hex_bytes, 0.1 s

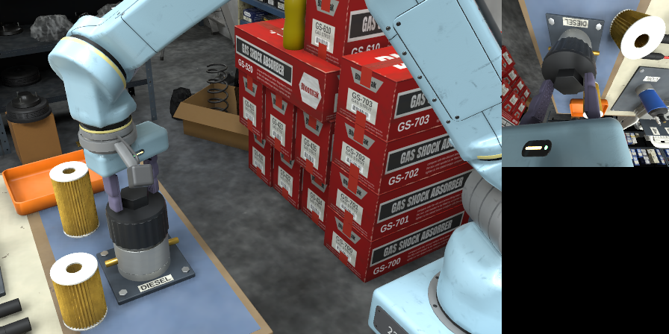R -177 388 551, 0 100 0, -67 0 -74, 50. Base. Camera 524, 0 52 85, 100 0 0

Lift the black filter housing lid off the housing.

7C17F67FC808804AA54E8800800800
